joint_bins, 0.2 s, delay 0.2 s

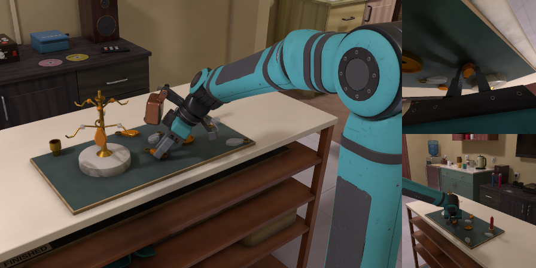R joints 24 -1 119 40 51 -84, 660 -142 34, 46 35 -82, -60 80 0, 29. Camera -57 567 615, 56 -69 -47, -77 -64 3

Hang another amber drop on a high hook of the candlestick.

122 123 131 115 112 165 57
